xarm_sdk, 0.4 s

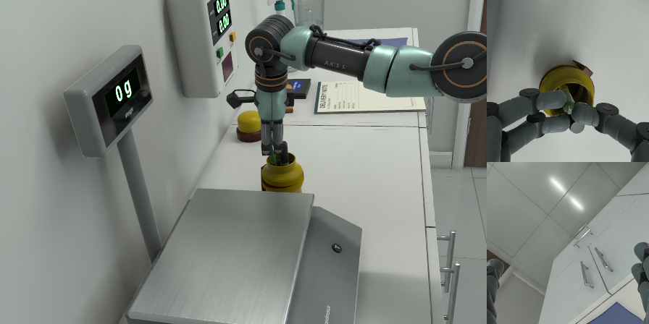R 657 -237 204, 0 0 -100, 0 100 0, 126, tips 0 -75 146, 12 74 147, -12 74 147. L 561 632 138, 17 -2 -99, 83 -54 15, 2, tips 0 11 129, 12 -10 131, -12 -5 129. Camera -214 1089 653, 77 -38 -52, -51 -85 -12
right.set_servo_cartesian([656.7, -236.6, 203.8, -179.9, -0.1, 180.0])
right.set_gripper_position(850)
right.move_thumb(0.0, -74.9, 145.6)
right.move_index(11.5, 73.6, 146.7)
right.move_middle(-11.5, 73.6, 146.7)
left.set_servo_cartesian([561.4, 632.5, 137.5, 171.2, -4.6, 57.7])
left.set_gripper_position(13)
left.move_thumb(0.0, 11.4, 129.3)
left.move_index(11.5, -9.8, 130.7)
left.move_middle(-11.5, -5.3, 129.3)

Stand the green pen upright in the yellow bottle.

right.set_servo_cartesian([656.9, -236.6, 203.7, -179.9, -0.1, 180.0])
left.set_servo_cartesian([563.0, 636.7, 126.6, 170.5, -1.3, 59.7])
left.set_gripper_position(3)
left.move_thumb(0.0, 10.7, 128.1)
left.move_index(11.5, -7.0, 129.2)
left.move_middle(-11.5, -5.2, 129.3)
